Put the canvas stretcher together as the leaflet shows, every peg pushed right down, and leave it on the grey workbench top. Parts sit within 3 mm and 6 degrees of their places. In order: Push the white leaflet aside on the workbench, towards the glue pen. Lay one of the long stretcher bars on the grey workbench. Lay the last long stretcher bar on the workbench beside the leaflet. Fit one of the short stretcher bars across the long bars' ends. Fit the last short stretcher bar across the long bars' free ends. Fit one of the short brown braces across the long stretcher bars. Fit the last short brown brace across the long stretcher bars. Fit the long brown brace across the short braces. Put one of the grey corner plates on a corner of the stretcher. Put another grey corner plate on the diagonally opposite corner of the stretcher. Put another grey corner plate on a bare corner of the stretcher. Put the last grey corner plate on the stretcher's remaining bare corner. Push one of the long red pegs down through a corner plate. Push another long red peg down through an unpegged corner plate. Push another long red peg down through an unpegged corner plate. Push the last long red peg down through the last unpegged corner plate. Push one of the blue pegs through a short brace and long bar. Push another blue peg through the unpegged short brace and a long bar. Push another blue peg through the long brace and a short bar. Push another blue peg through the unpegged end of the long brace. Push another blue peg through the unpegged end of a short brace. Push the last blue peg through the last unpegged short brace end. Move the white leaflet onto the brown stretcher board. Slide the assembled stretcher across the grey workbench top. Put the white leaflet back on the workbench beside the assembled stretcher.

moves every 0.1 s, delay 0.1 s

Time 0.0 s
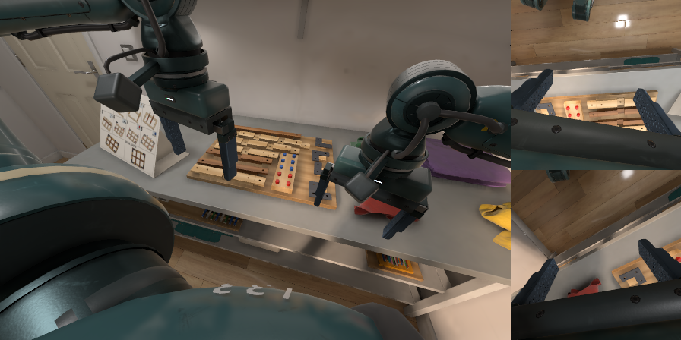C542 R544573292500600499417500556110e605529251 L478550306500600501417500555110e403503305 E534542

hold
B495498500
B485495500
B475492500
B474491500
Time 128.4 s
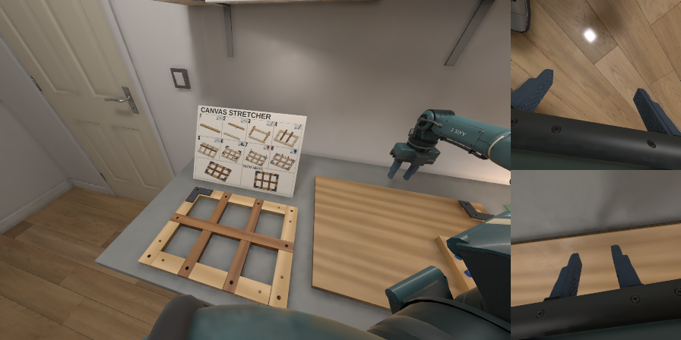C539 R631610366500600499598500482041e612543295 L413739191500600500406500465110e413609184 E480539

B476465486
B477465486
B477466486
B479468487
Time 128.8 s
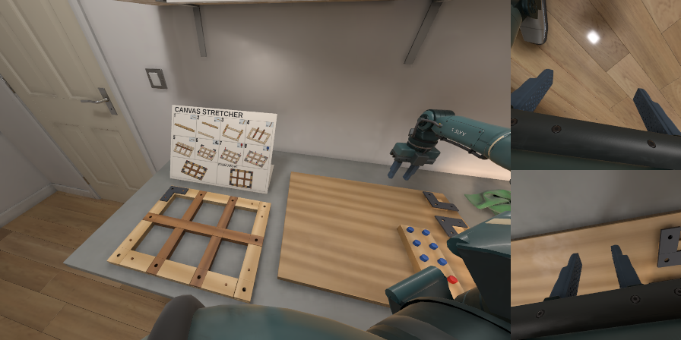C539 R631610366500600499598500482041e612543295 L413739191500600500406500465110e413609184 E480539

B481471488
B484475490
B487480492
B490486494
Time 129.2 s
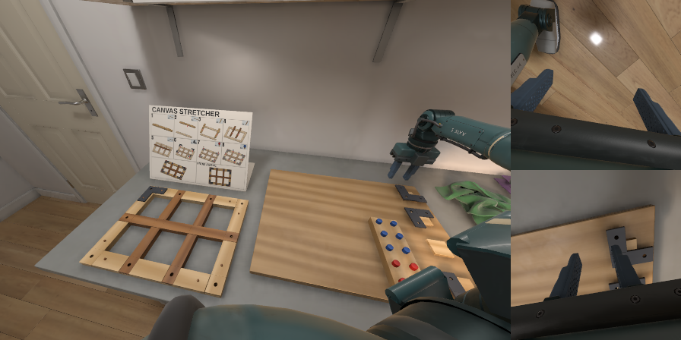C539 R630610366500600499598500482041e613543295 L413739191500600500406500465110e414609184 E480539

B494491497
hold
hold
hold
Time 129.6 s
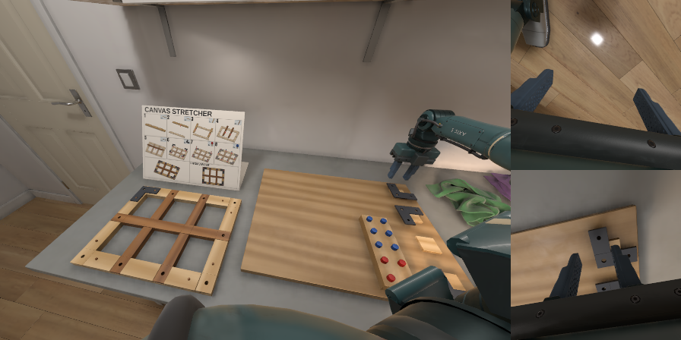C539 R630610366500600499598500482041e614543294 L413739191500600500406500465110e415609184 E480539

hold
hold
hold
R500500499500500500504
R503502497
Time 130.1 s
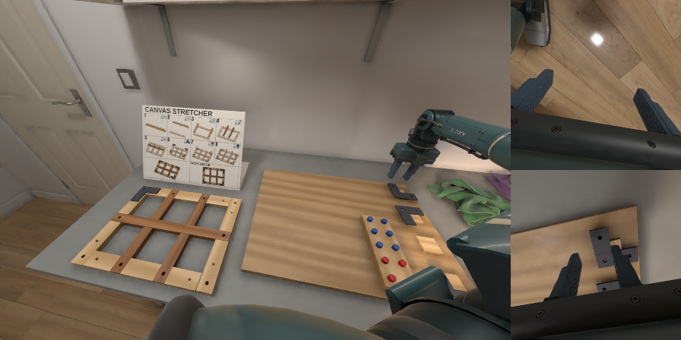C539 R631610366500600499598500482041e615543294 L413739191500600500406500465110e415609184 E480539

R506505495500501500500
R505508495
R502509498
R501506500
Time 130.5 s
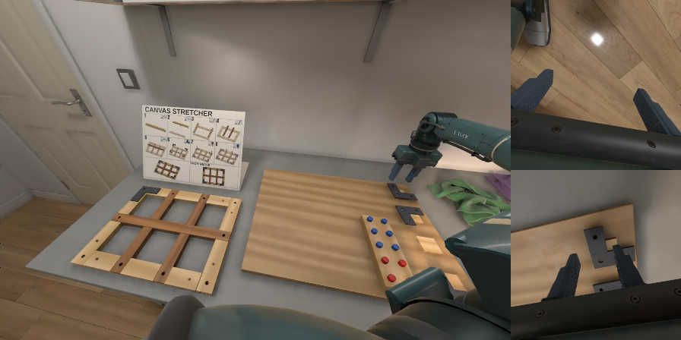C539 R632612365500600499598500481045e615543293 L413739191500600500406500465110e415609184 E480539

hold
R500500500
hold
R500502500
R500509500
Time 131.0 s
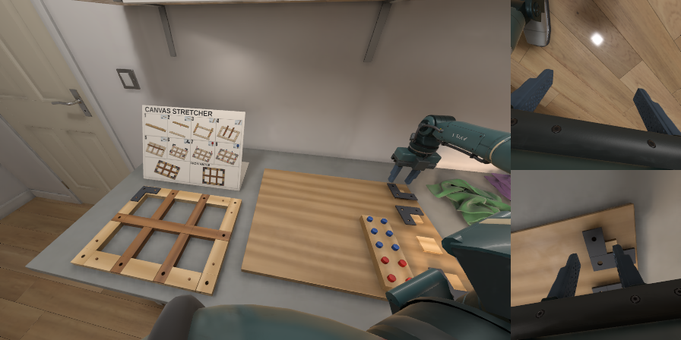C539 R632613365500600499598500481045e615544293 L413739191500600500406500465110e415609184 E480539

R500517500
R500521500
R499520500
R500512500
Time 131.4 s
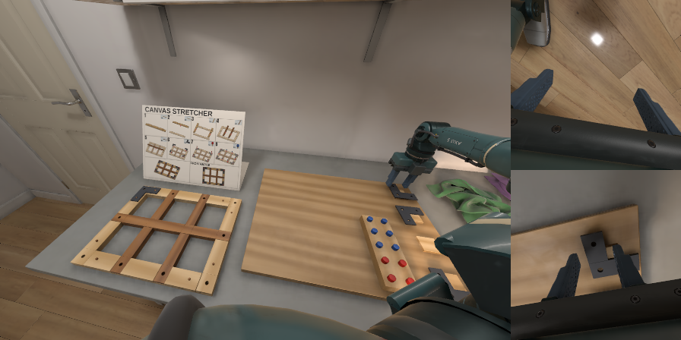C539 R632619365500600499598500481045e614545295 L413739191500600500406500465110e415609184 E480539

R500504500
hold
hold
R500500500500500500460
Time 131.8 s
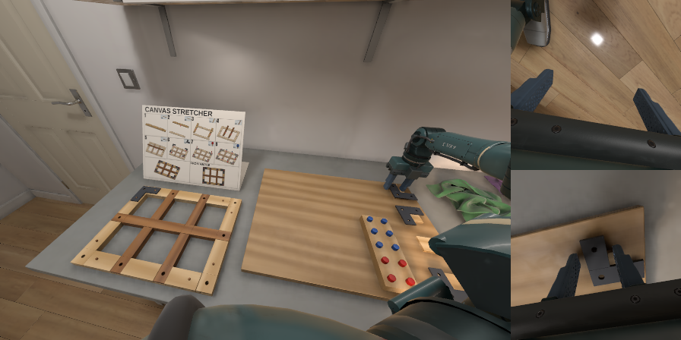C539 R632623365500600499598500481045e614547295 L413739191500600500406500465110e415609184 E480539

R500499500500500500460
R500499500500500500460
R500500500500500500467
hold
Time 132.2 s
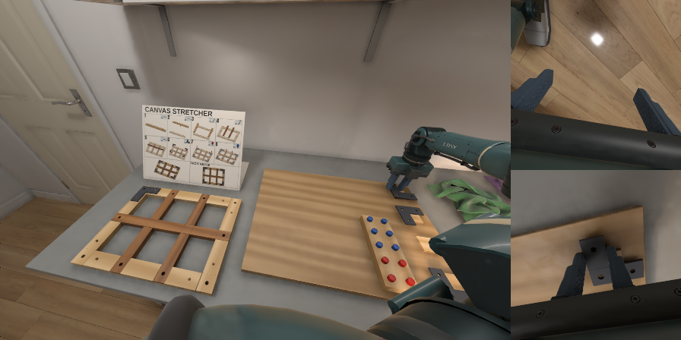C539 R632622364500600499598500481030e614546295 L413739191500600500406500465110e415609184 E480539

hold
R500498500
R497488499
R492477496500499500500
R478475489500495500500
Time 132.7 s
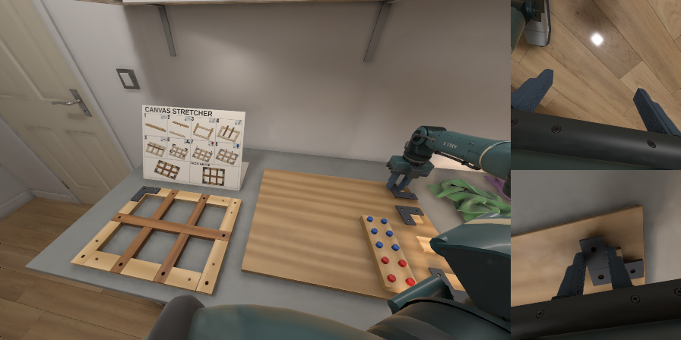C539 R632621364500600499598500481029e614546294 L413739191500600500406500465110e415609184 E480539

R462481482500490500500
R453489479500487500500
R451495478500487501500
R450499477499487501500
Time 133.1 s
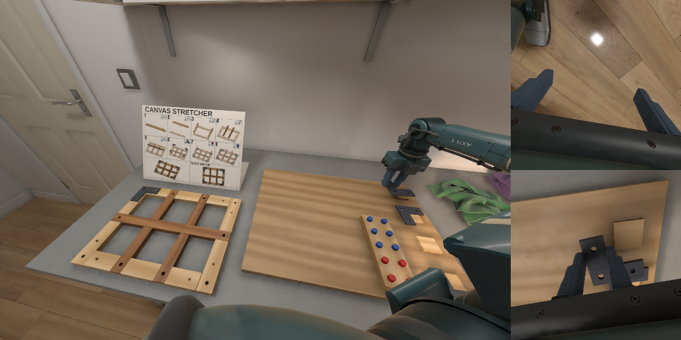C539 R618612358501600500600499493029e621543285 L413739191500600500406500465110e415609184 E480539

R450500477499487501500
R449501477499487500500
R450501477499487500500
R450501477499487501500
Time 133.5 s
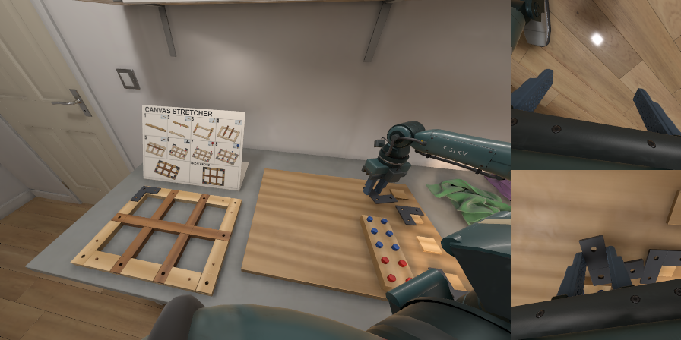C539 R596612348501600500599499513029e623543280 L413739191500600500406500465110e415609184 E480539

R450500477500487501500
R450500477500487501500
R450501477499487500500
R451501478499487500500e491500520
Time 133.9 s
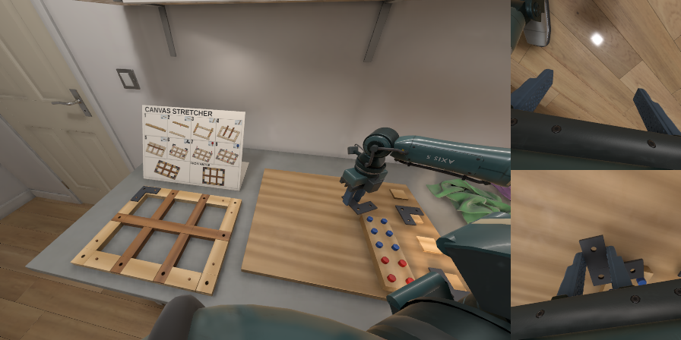C539 R574612338500600500595500532029e622543282 L413739191500600500406500465110e415609184 E480539

R450500478500487501500e488499523
R450500477500487501500e485498527
R450500477500487500500
R450500477500487500500
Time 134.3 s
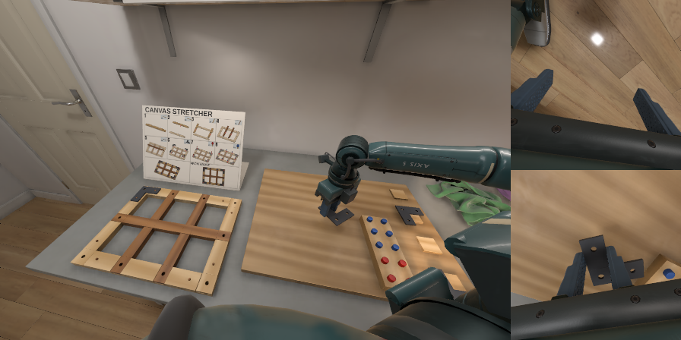C539 R553612329501600500587500550029e616543292 L413739191500600500406500465110e415609184 E480539

R451500477499487500500
R450500477499487501500
R450500478500487501500
R451500477500487500500e456500533
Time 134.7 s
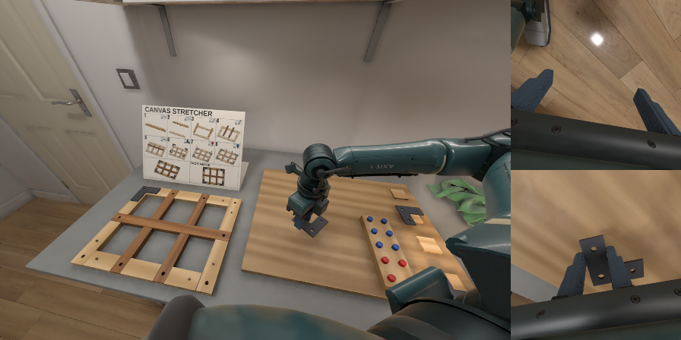C539 R531612319501600499575500566029e604544306 L413739191500600500406500465110e415609184 E480539

R450500477500487500500
R450500478500487501500
R451500478499487501500
R450500477499487501500
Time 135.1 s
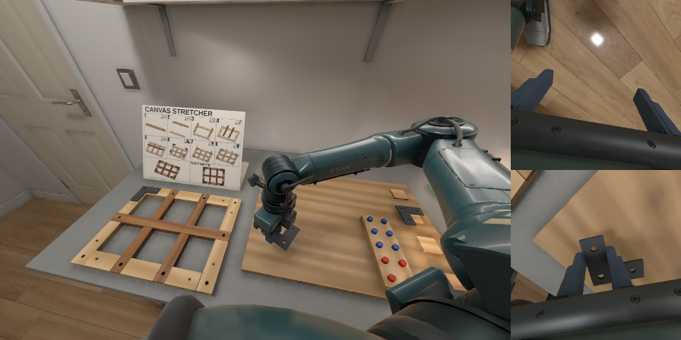C539 R510612309501600500561499579029e583545320 L413739191500600500406500465110e415609184 E480539

R449500477500487500500
R450500477500487500500e442501509
R451500478500487501500e443500503
R451502478500487501500
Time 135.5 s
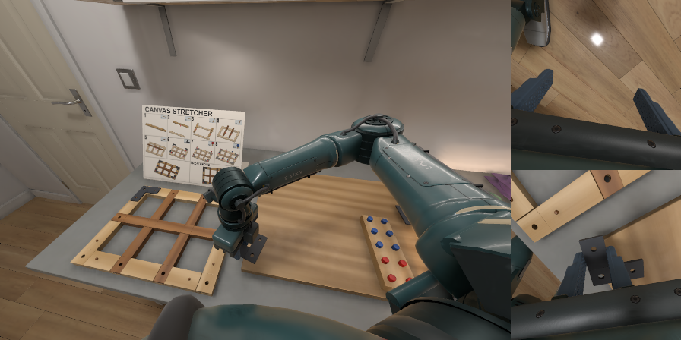C539 R488612300501600499544500590029e557546326 L413739191500600500406500465110e415609184 E480539

R452505478500487500500
R456510480500487500500
R463516483500488501500
R478520490500492501500
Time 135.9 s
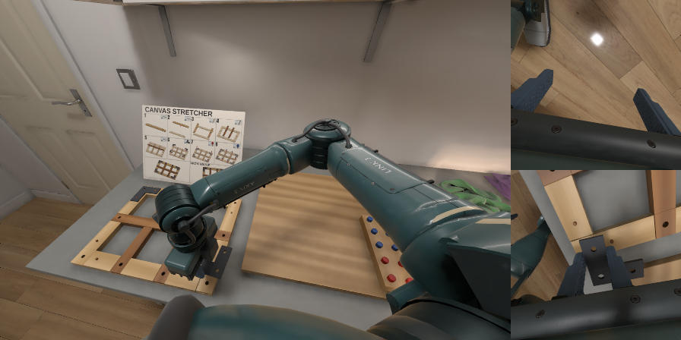C539 R468615291502600499526500597029e534549324 L413739191500600500406500465110e415609184 E480539

R492520497
R499513500
hold
hold
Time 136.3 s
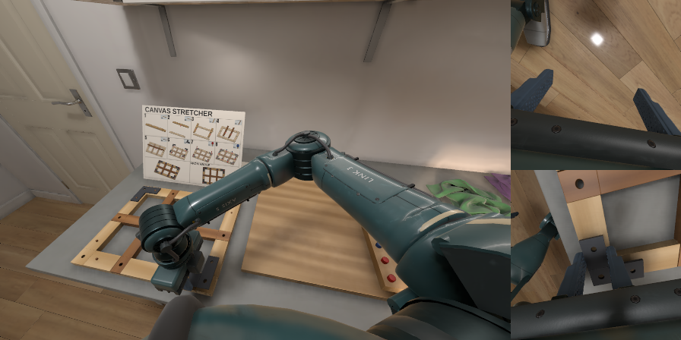C539 R462622288501600499519500598029e527553321 L413739191500600500406500465110e415609184 E480539

hold
hold
R500502501
R500503501
R500504500
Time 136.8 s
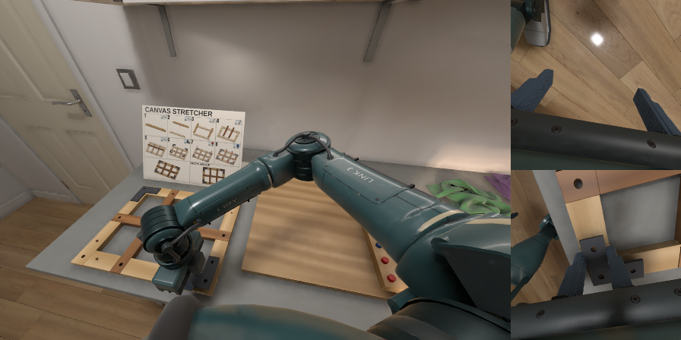C539 R462623288501600500519500598029e527553321 L413739191500600500406500465110e415609184 E480539

R500504500
R500504500
R500504500
hold
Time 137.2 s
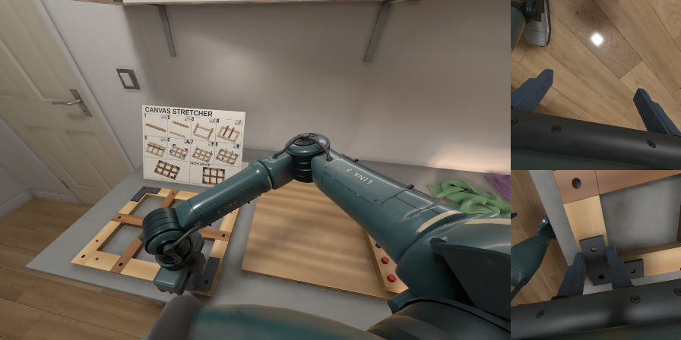C539 R462624288501600500519500598029e527554321 L413739191500600500406500465110e415609184 E480539

hold
R500500500500500500516
hold
hold
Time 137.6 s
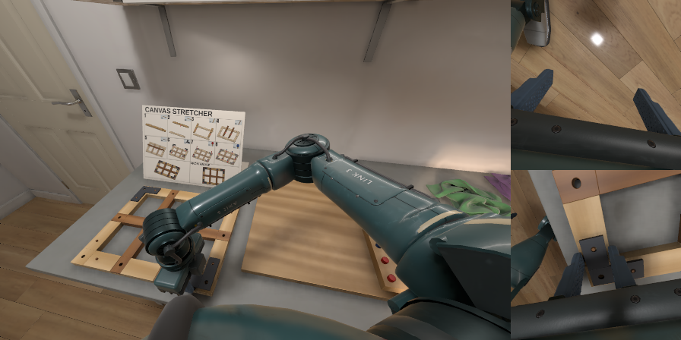C539 R462625288501600500519500598038e527554321 L413739191500600500406500465110e415609184 E480539

hold
R500498500
R500488500
R503476501
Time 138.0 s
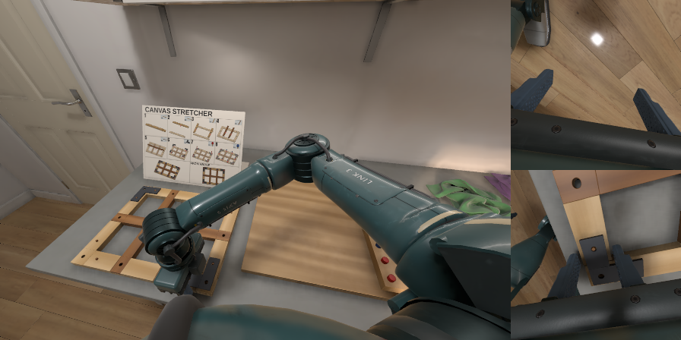C539 R462624288501600500519500598045e527554321 L413739191500600500406500465110e415609184 E480539

R515470507
R528471513
R539480519
R545489522
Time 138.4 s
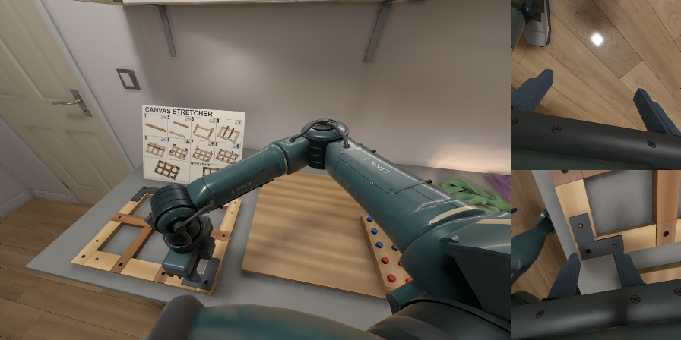C539 R470612292501600500519500598045e535548324 L413739191500600500406500465110e415609184 E480539

R547496523
R547499523
R547500523e555494496
R547500523e555493491
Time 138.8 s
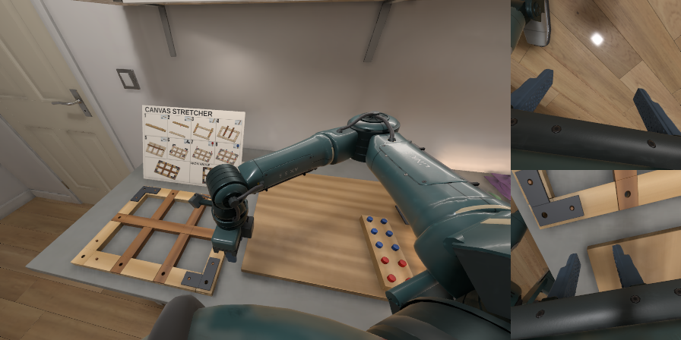C539 R490610302500600500519500598045e558545326 L413739191500600500406500465110e415609184 E480539

R548500523
R548501523
R548500522
R548500521
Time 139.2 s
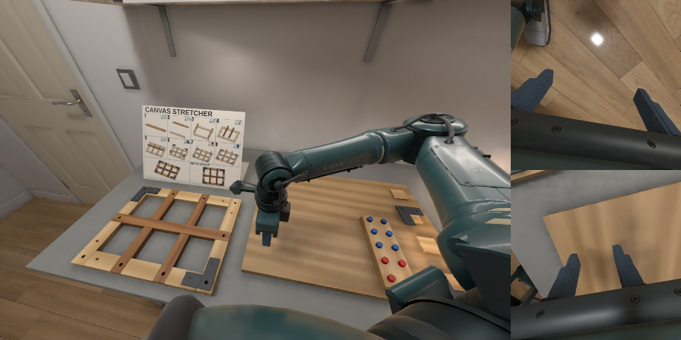C539 R511610311500600499519501598045e582543320 L413739191500600500406500465110e415609184 E480539

R548500520
R549500518
R549500516500499500500
R550500515500497500500
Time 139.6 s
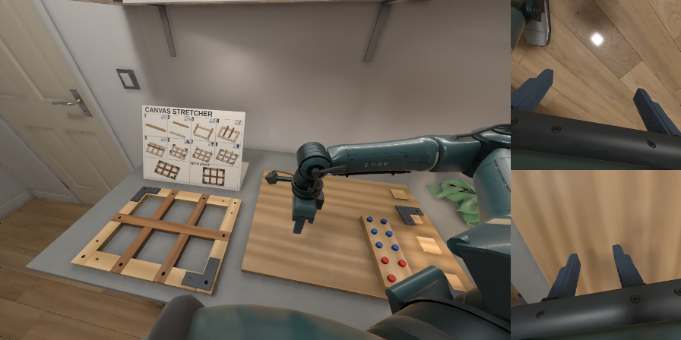C539 R532610319500600499519501598045e603543307 L413739191500600500406500465110e415609184 E480539

R551500513
R552500511500499499500
R551500510
R551500510
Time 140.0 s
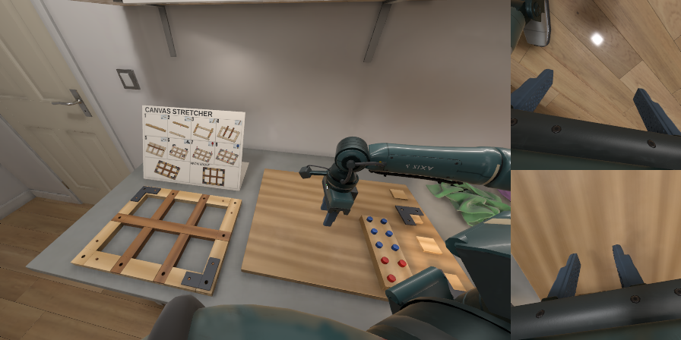C539 R554610325500600499516501599045e617543290 L413739191500600500406500465110e415609184 E480539

R552500509
R552500509
R551500510e509502472
R552500510e507503475
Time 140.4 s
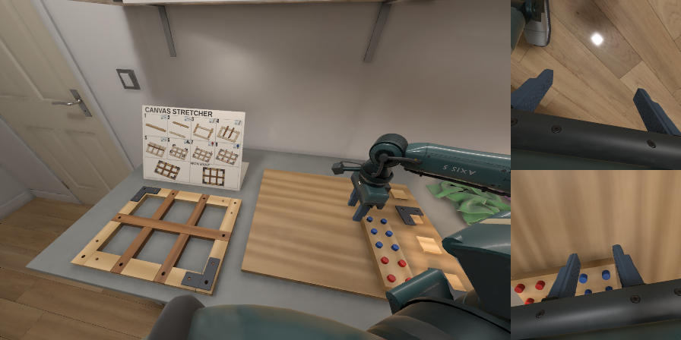C539 R577610329500600499516501599045e625542275 L413739191500600500406500465110e415609184 E480539

R552500509e505502479
R551500509e503500483
R551500509e502501488
R551500510e502502491
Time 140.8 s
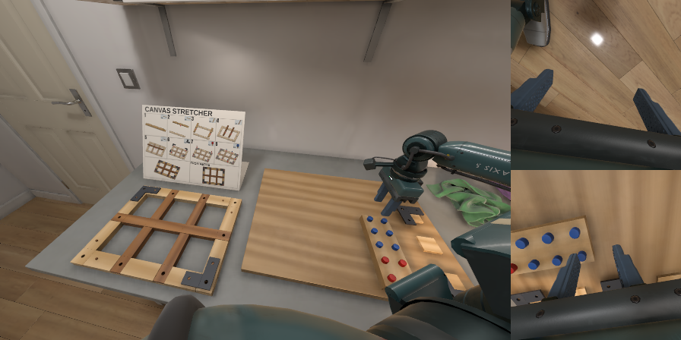C539 R599610332500600499516501599045e628543265 L413739191500600500406500465110e415609184 E480539

R552501509
R551501509
R548501509
R541503508
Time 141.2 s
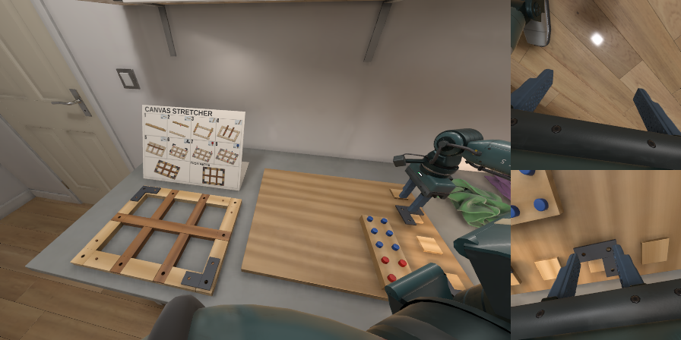C539 R621610336499600499516501599045e628543263 L413739191500600500406500465110e415609184 E480539

R528507506
R516510503
R507507501
hold
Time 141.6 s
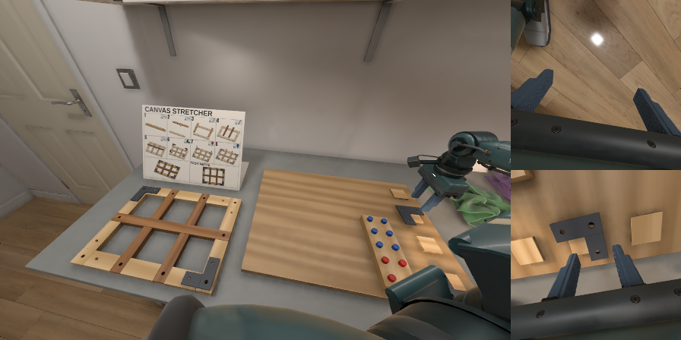C539 R632613338500600499516501599045e628543265 L413739191500600500406500465110e415609184 E480539

hold
hold
hold
R500509500
R500518500
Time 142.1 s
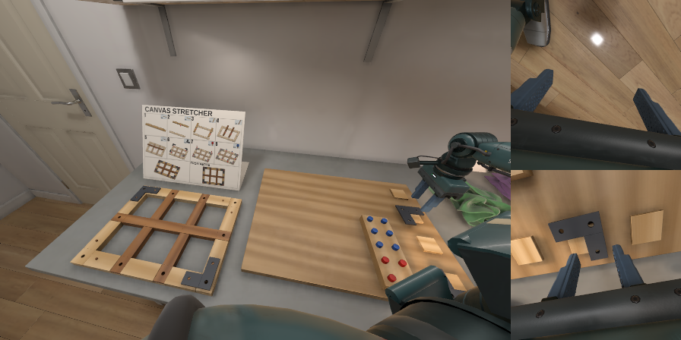C539 R632613338500600500516500599045e628543265 L413739191500600500406500465110e415609184 E480539

R500521500
R500519500
R500512500
hold
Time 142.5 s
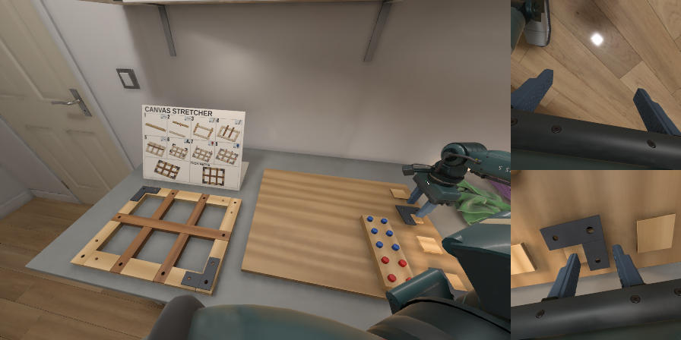C539 R632621338500600499516501599045e627543267 L413739191500600500406500465110e415609184 E480539

R500500500
hold
R500500500500500500460
R500500500500500500460
R500500500500500500460
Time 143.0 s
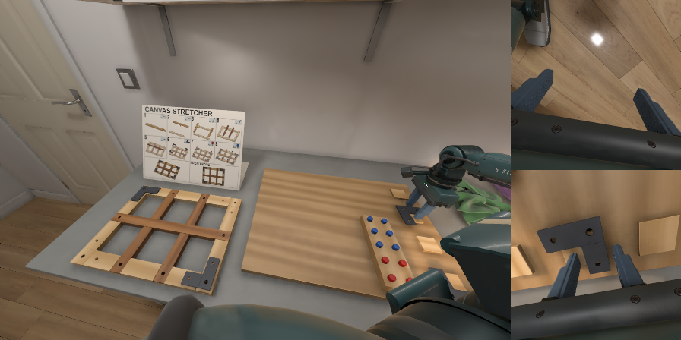C539 R632622338500600500516500599042e627543268 L413739191500600500406500465110e415609184 E480539

R500500500500500500467
hold
hold
R500498500
R497488500
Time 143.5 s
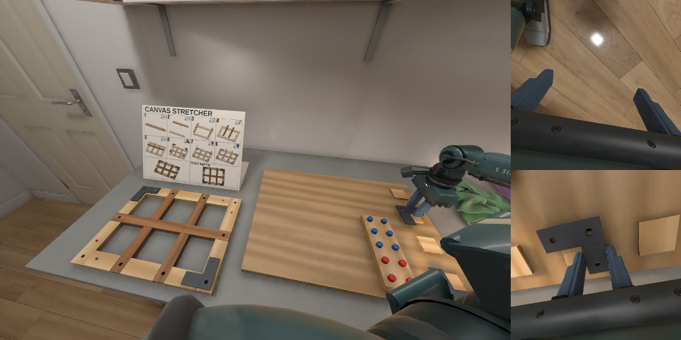C539 R632622338500600500516500599029e627543268 L413739191500600500406500465110e415609184 E480539

R491477500500501500500
R475476500500507500500e500502494
R458481501500513500500e500503498
R448489502500516500500e499502505
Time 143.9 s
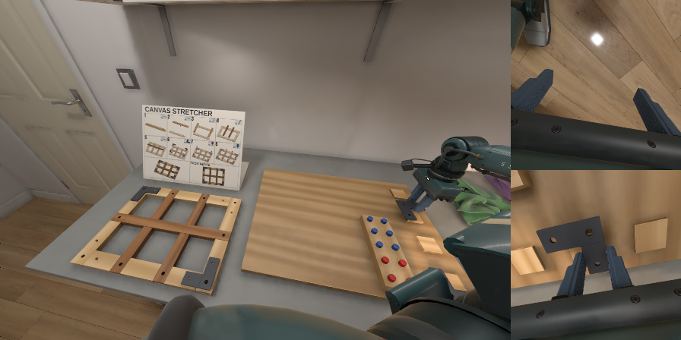C539 R627615338500600500520500598029e627543265 L413739191500600500406500465110e415609184 E480539

R445495501499517500500
R446499501499517500500
R445500501500516501500
R446500501501516501500
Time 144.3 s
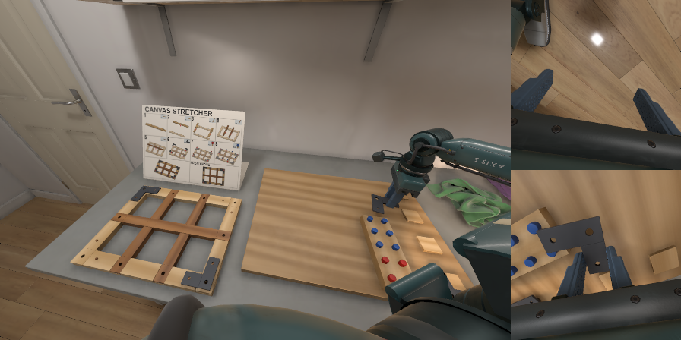C539 R604612339501600499544501590029e626543269 L413739191500600500406500465110e415609184 E480539

R446500501500517500500
R445500501500517500500
R444500501500517501500
R445500501500517501500
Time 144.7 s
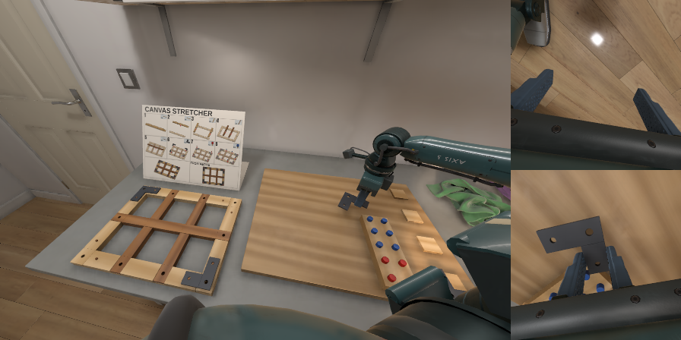C539 R581612340501600499564500577029e623543280 L413739191500600500406500465110e415609183 E480539

R445500501500516500500e481498535
R445500501500516500500e477496536
R445500501500517501500e474497536
R446500501500517501500e470498535
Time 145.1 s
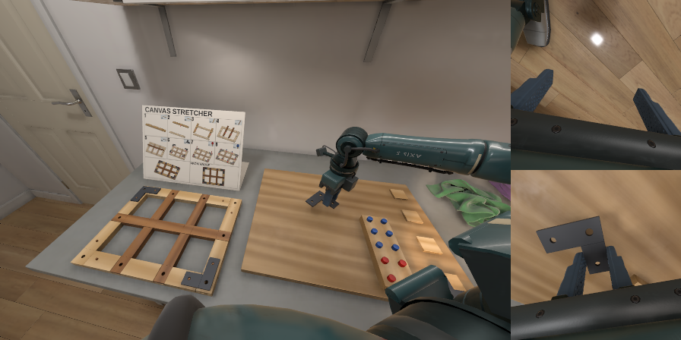C539 R557612340501600499580500559029e614543295 L413739191500600500406500466110e415609184 E480539

R446500501500516500500
R445500501500516500500
R445500501501517500500
R446500501501517501500
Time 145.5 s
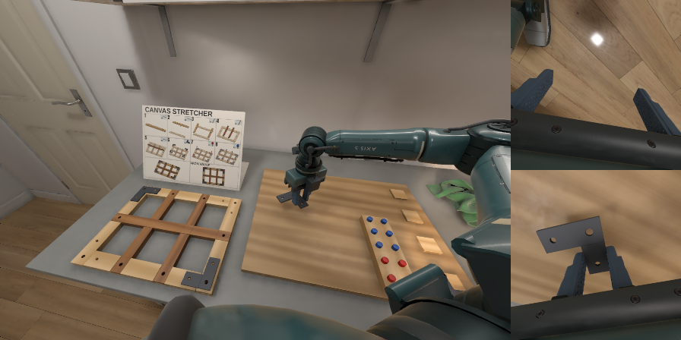C539 R534612341501600499593500538029e599542310 L413739191500600500406500465110e415609184 E480539

R445500501500517501500e455500525
R445500501500516500500e452499522
R446500501501516500500e452501518
R445502500500517501500e450503515
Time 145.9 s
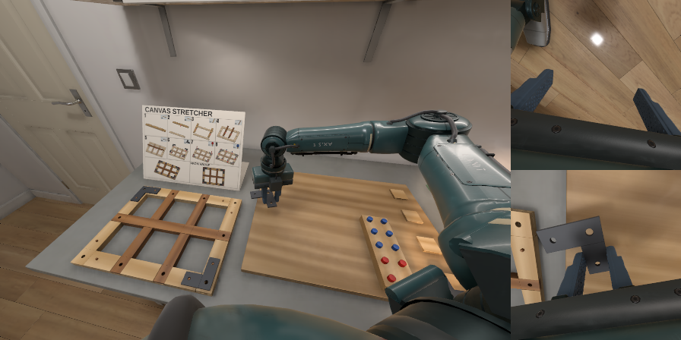C539 R510612341501600499599499514029e580543321 L413739191500600500406500465110e415609184 E480539

R447504501500516501500
R451509501501516500500
R460515501501515500500
R476520501500510501500
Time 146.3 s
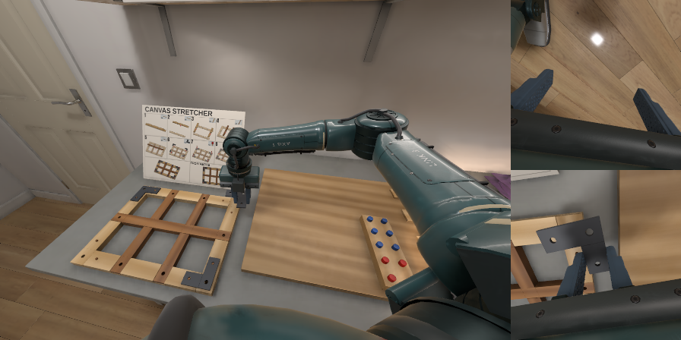C539 R488614342501600499599499489029e559544326 L413739191500600500406500465110e415609184 E480539

R491521500
R499513500
hold
hold
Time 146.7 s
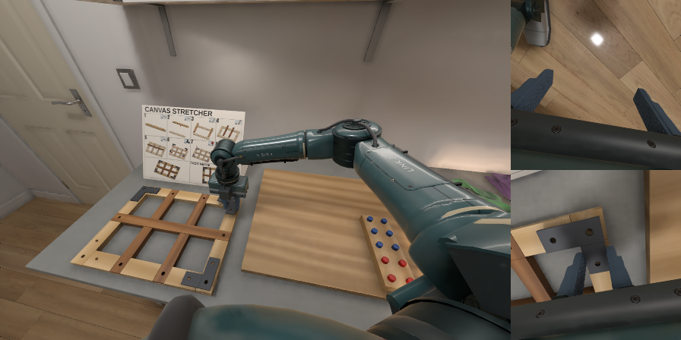C539 R481622342500600499598500481029e552549326 L413739191500600500406500465110e415609184 E480539

hold
R500502500
R500504500
R500505500
